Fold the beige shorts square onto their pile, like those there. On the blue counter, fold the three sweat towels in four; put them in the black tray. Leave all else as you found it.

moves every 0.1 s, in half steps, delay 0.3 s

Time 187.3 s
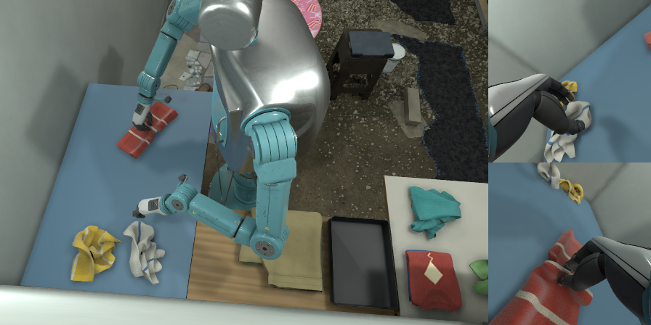C566 R400793427499600499442499419004t515529625i521547625m508549626e448705495 L425767325483599499598517510048t515485625i521422626m504422626e522721294

R500460500498500502500
R500460500496500501500
R500460500496500501500
R500460500497502503500
R500460500495504503500
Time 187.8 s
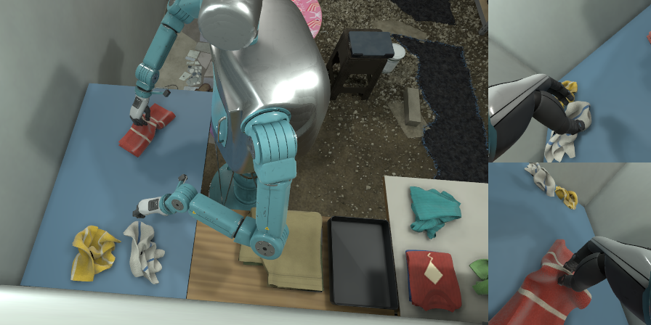C566 R400784427498600498441497419004t515529625i521547625m508549626e450701501 L425767325483599499598517510048t515485625i521422626m504422626e522721294

R500460498495502503500
R498460498495502505500
R497460497495502505500
R500460498495502503500
R499460496495502503500
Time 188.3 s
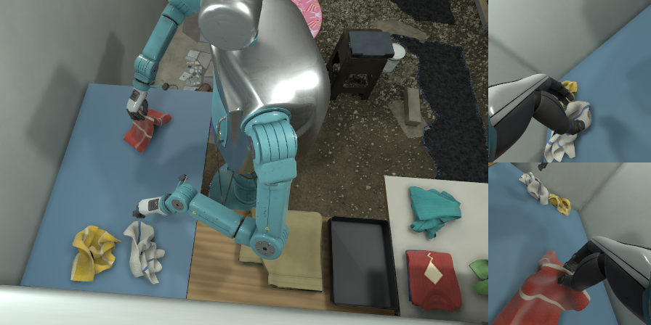C566 R400773426496600494440493420004t515529625i521547625m508549626e451697505 L425767325483599499598517510048t515485625i521422626m504422626e522721294

R497460497495504503500
R497462497
R498460498497502503500
R497460497495502503500
R497462497495502503500
